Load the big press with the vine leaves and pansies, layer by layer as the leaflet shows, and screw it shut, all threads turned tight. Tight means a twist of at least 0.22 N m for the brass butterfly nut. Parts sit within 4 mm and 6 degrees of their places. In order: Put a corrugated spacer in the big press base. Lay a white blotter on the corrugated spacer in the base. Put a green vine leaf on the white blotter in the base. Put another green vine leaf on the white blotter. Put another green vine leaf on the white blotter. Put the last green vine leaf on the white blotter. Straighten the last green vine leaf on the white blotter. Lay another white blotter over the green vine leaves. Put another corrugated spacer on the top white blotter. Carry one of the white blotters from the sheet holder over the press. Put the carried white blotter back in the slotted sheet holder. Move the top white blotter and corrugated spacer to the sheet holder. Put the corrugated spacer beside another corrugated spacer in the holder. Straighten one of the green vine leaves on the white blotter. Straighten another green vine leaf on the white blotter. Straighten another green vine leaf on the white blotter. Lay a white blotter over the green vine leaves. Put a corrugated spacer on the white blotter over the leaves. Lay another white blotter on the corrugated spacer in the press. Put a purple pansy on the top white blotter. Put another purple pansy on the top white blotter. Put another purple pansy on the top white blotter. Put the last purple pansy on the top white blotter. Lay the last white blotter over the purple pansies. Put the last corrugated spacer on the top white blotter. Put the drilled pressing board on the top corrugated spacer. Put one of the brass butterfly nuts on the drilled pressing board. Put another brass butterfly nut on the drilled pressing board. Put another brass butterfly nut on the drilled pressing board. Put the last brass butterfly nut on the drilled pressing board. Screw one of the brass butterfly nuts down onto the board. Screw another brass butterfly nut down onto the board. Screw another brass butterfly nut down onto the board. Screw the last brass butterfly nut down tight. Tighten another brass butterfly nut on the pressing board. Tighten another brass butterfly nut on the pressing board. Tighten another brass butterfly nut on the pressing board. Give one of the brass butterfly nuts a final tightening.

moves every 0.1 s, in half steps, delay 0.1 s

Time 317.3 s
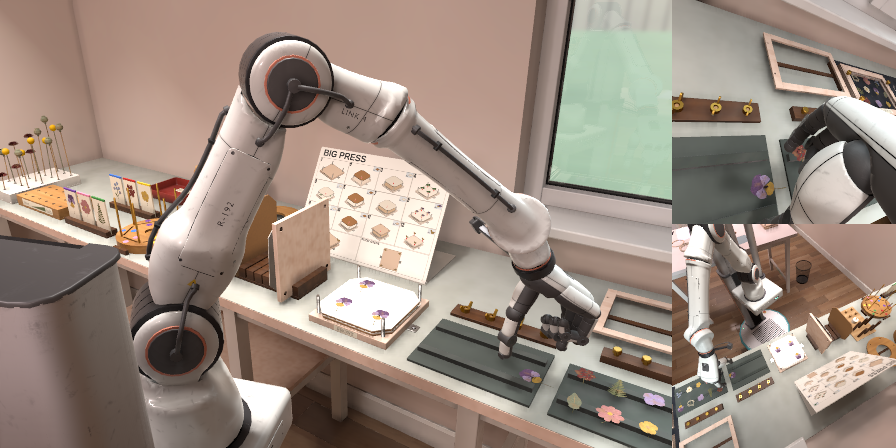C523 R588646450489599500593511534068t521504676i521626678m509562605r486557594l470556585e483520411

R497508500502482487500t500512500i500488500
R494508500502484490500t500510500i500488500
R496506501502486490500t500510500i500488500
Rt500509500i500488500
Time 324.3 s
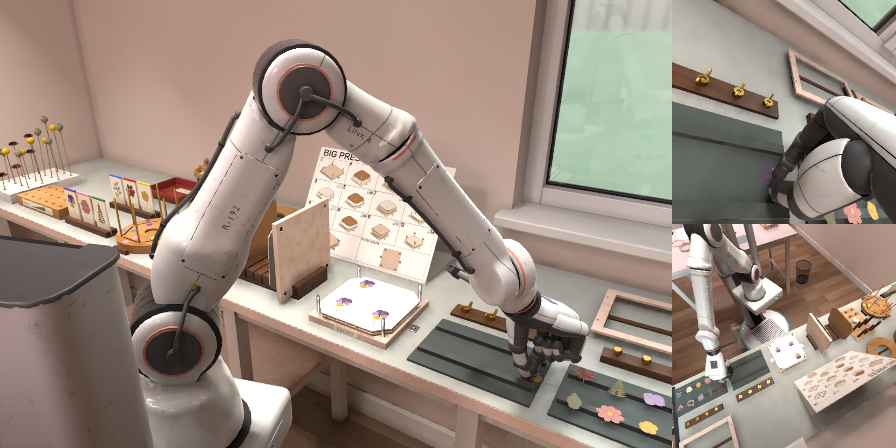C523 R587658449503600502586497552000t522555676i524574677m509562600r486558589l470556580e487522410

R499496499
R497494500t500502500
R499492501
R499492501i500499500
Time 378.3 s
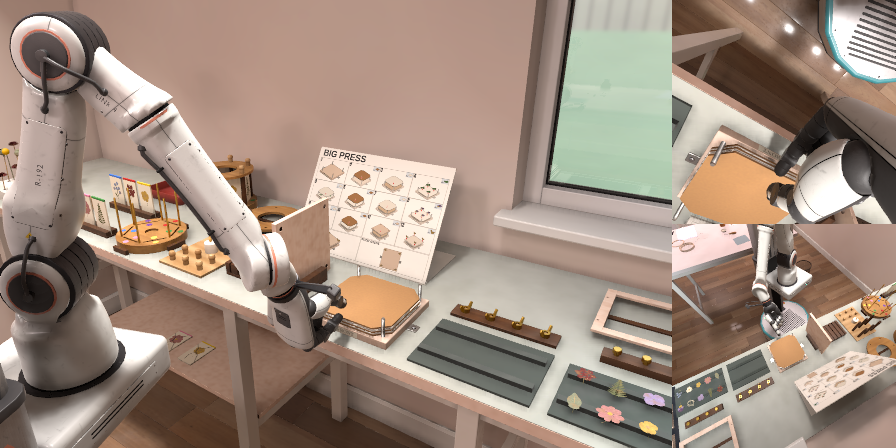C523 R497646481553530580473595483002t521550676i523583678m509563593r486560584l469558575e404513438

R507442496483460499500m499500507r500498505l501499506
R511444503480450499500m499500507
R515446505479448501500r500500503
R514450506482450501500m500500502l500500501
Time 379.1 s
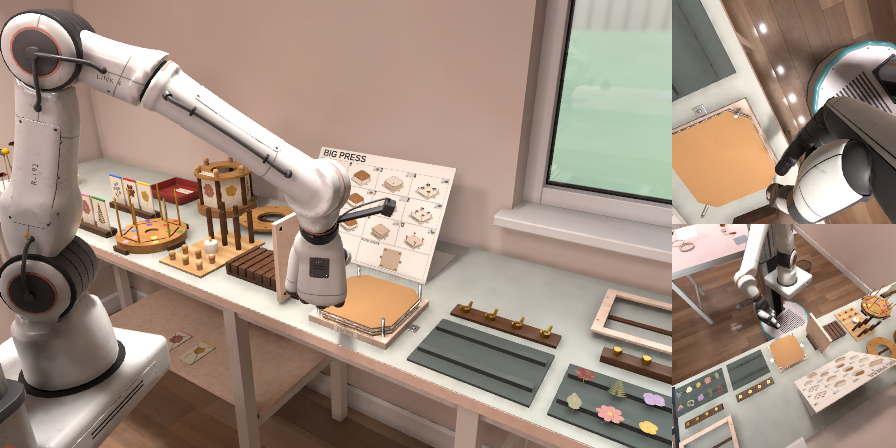C523 R497627481506550586491586451002t521549676i522584678m509562605r486556593l469556584e402512438

hold
hold
Rt500498501i500504501m500500501
Rt499485503i499519503m499501516
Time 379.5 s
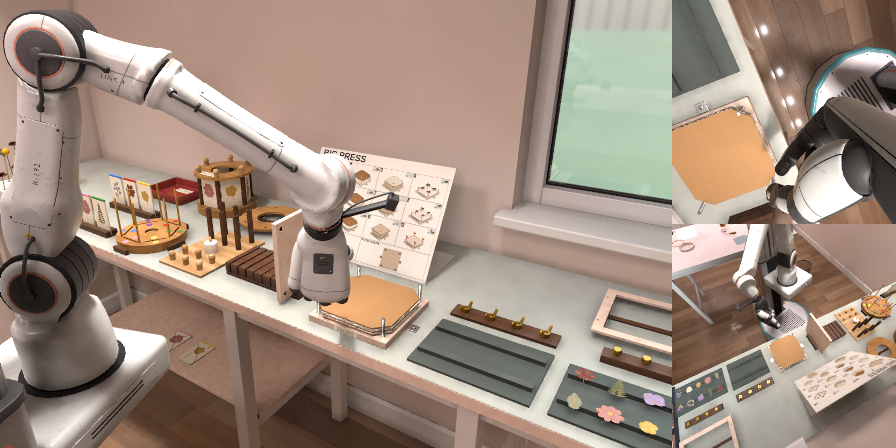C523 R497625481502551586493586449002t521549676i522584678m509562605r486557594l469556584e403512439

Rt499463504i503540504m498515544
Rt500446500i507550501m498554566
Rt502455497i509538498m498584553
Rt501470495i509526495m502570526
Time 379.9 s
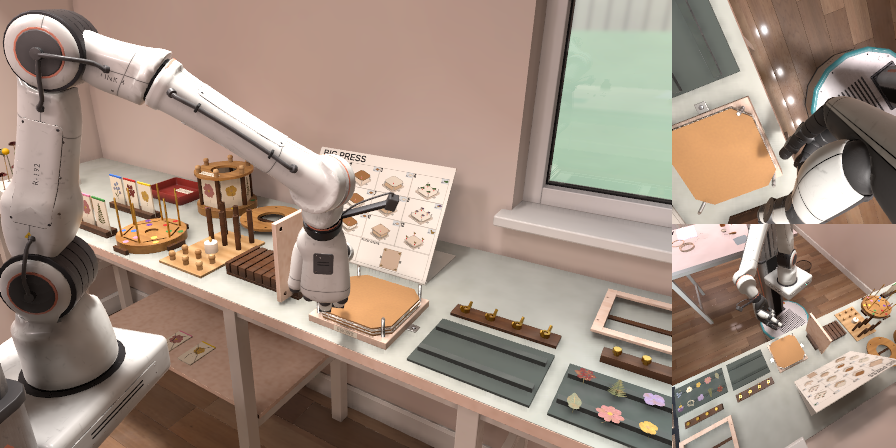C523 R497626481502551586493586449064t520514681i525623682m507577652r486557594l469556584e403512439

Rm503533502
Rm503511499
hold
R500492506497496500500t500507501i500492501m500494500
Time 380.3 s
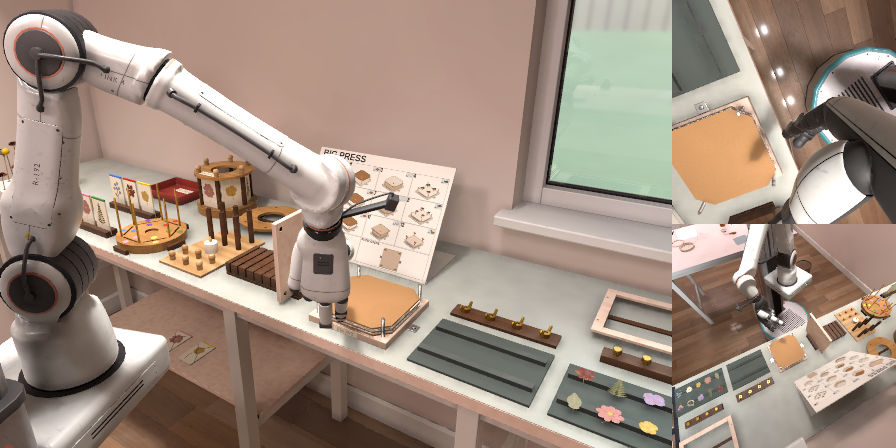C523 R497626481502551586493586449136t521485676i534648677m509645678r486557594l469556584e403512439

R498478516492486500500t500513501i500486501m500488500
R499460528484474501500t500515501i500486500m500488500
R499444542479464501500t500512500i500489500m500488500
R498434551472458499500t500512500i500488500m500488500
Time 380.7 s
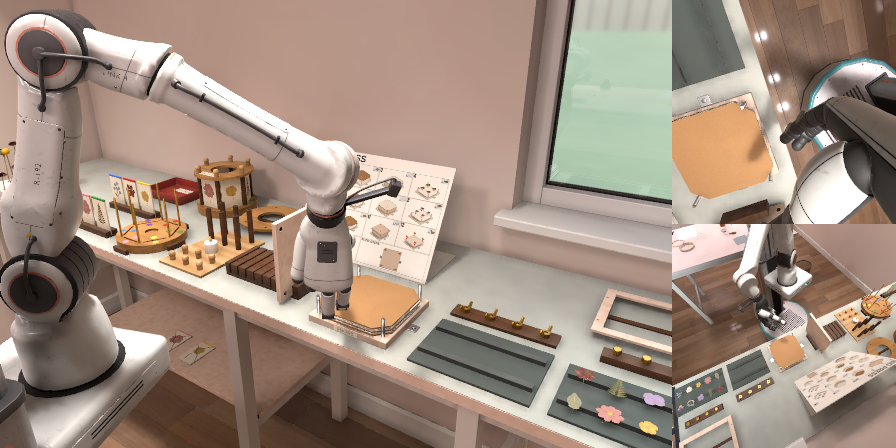C523 R497621484494556582498582443118t521497677i534635678m509637678r486557594l469556584e403513440

R495428556469456496500t500513500i500487500m500488500
R491430563468456495500t500513500i500488500m500488500
R486438570468458492500t500511500i500488500m500488500
R481450579468460489500t500510500i500488500m500488500
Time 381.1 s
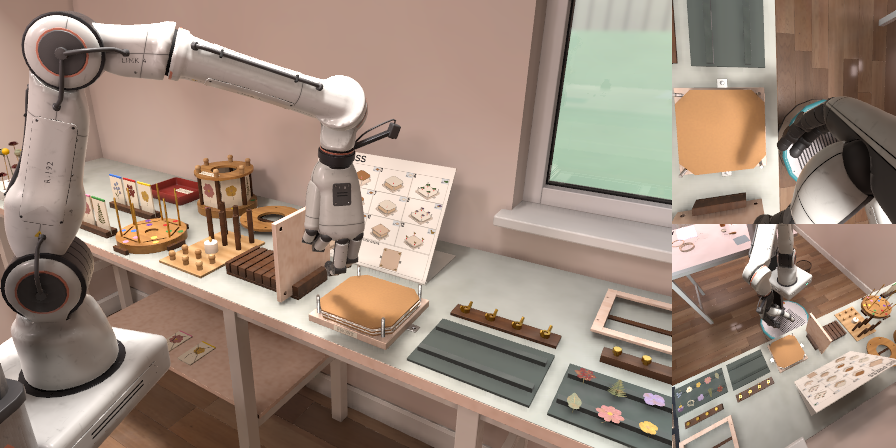C523 R495609493475572565517570430091t522510677i534622678m509624678r486557594l469556584e404513445

R476460583471462486500t500510500i500488500m500488500
R470470585472462482500t500509500i500488500m500488500
R466480587472464479500t500509500i500488500m500488500
R463488587474466475500t500509500i500488500m500488500
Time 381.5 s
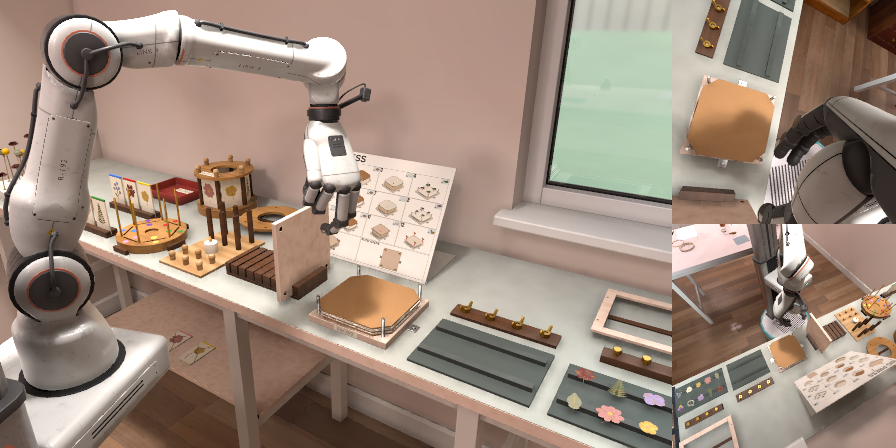C523 R491600508468587537544548424063t521523677i534607678m509609678r486557594l469556584e404514453

R462496585475468471500t500510500i500489500m500488500
R459500582480470470500t500510500i500495500m500495500
R461502578483474470500t500510500i500497500m500495500
R465502568487478471500t500502499i500497499r500500499l501500500
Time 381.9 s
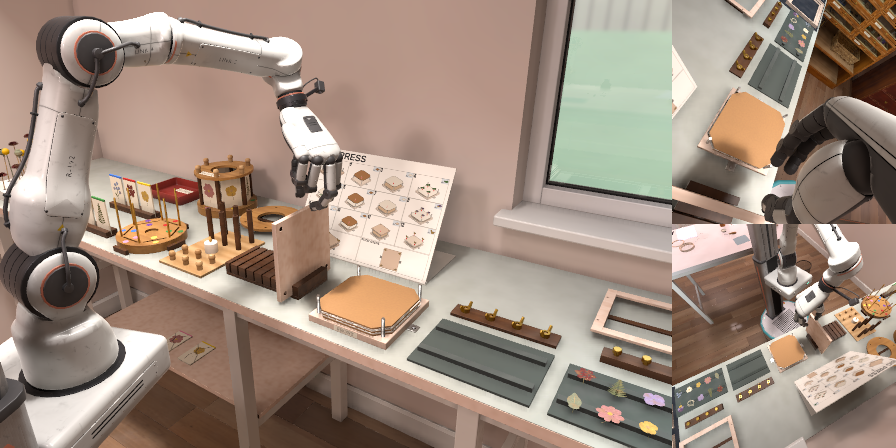C523 R482599527483598509572519433035t522536677i534591678m509593678r486557594l469556584e400515461

R471502551492482477500t501508497i499493498m500493498r500501497l501500498
R482500531498488486500t499500500i500499500m500499500r499500500l501500501
Rt500509499i500498500m500497499r500500499l500500499
Rt501515497i499495499m499495498r500501496l500501497
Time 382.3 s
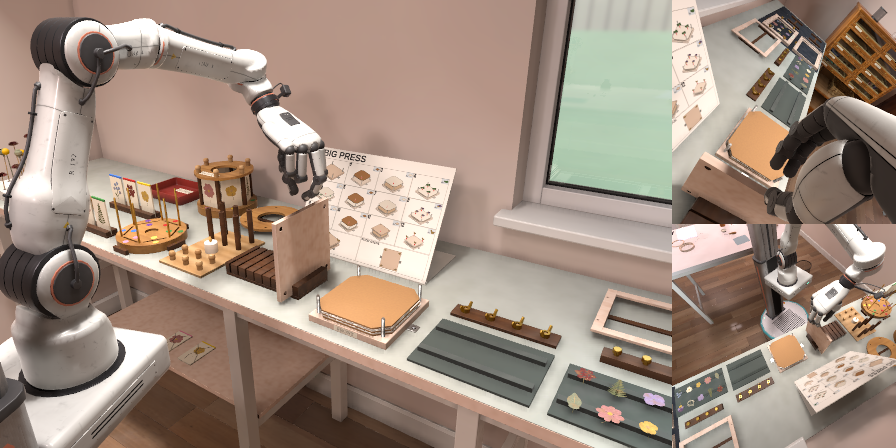C523 R477599539500600500582500442022t522544675i533587677m509588677r486557592l470556583e397516465

R500500497t500499501i500502501m500502501r500500501l500500501
R499500499500500500500
Rr500500503l500500502
R500498497r500500501l500500501
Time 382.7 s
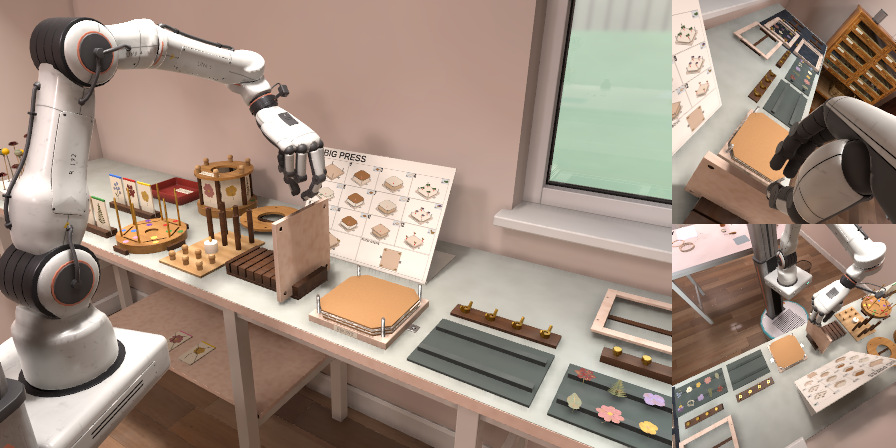C523 R477599539500600500582500443021t522546676i533588678m509589678r486557593l470556584e397516465

R499508499
R499524501
R498538504l501500500
R498540504
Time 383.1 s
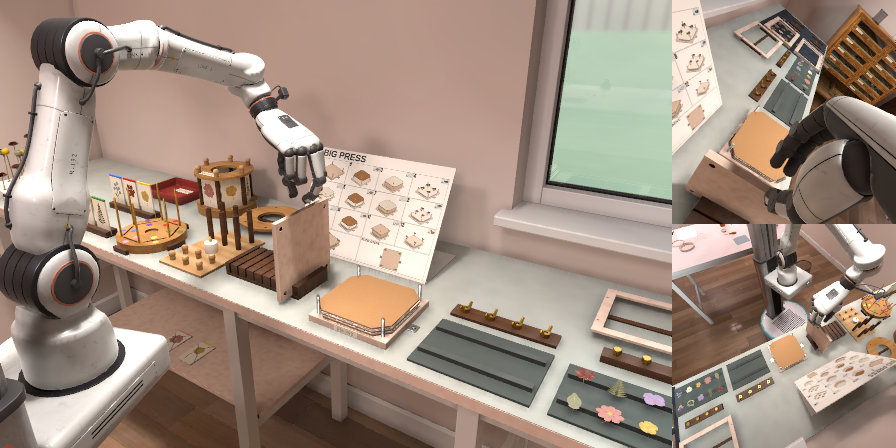C523 R477602540500600500582500443026t521543677i533590678m509590678r486557594l469556585e397516466

R499536501
R497536497
R497534497
R499534499
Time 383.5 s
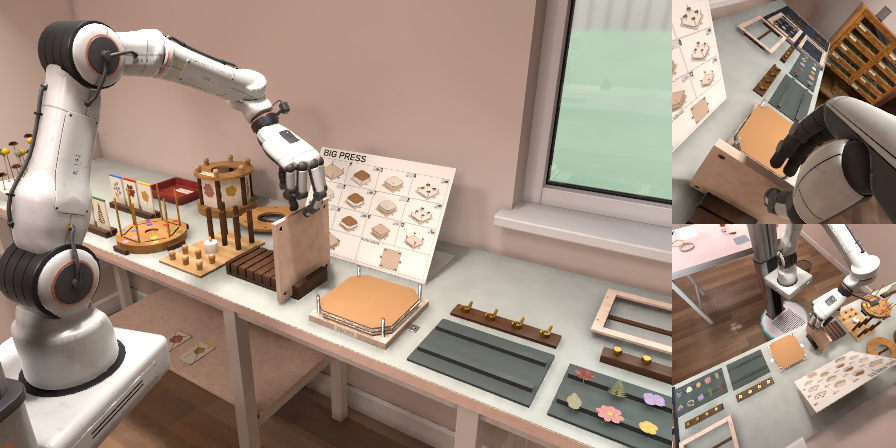C523 R477611540500600500582500443026t521543677i533590678m509590678r486557594l470556585e398517468

R500524497
R500510497
hold
hold
